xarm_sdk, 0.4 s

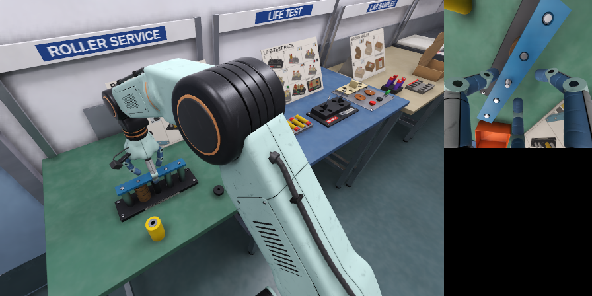R 532 113 102, -1 0 -100, 100 0 -1, 61, tips 0 -41 147, 33 19 146, -31 18 147. Base. Camera 45 164 605, 61 -41 -68, -56 -83 0
arm.set_servo_cartesian([531.6, 113.4, 102.3, -179.6, 0.2, 90.1])
arm.set_gripper_position(363)
arm.move_thumb(0.0, -41.0, 146.9)
arm.move_index(32.6, 18.8, 146.5)
arm.move_middle(-31.4, 18.2, 146.8)
base.move(0.0, 0.0, 0.0)

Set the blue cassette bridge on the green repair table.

arm.set_servo_cartesian([531.6, 113.4, 102.2, -179.6, 0.2, 90.1])
arm.set_gripper_position(303)
arm.move_thumb(0.0, -41.1, 147.0)
arm.move_index(26.3, 15.2, 146.4)
arm.move_middle(-23.5, 13.7, 146.8)
